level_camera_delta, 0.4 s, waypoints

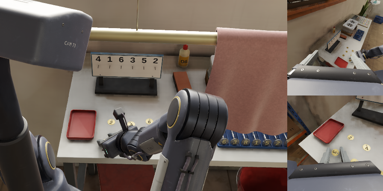R -70 903 728, -49 65 57, 76 0 65, 31. L -269 582 824, 72 56 41, 51 -2 -86, 110. Camera 918, 4 70 72, 100 -5 0

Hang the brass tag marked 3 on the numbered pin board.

R500500501501499499490 L500500500500500500500
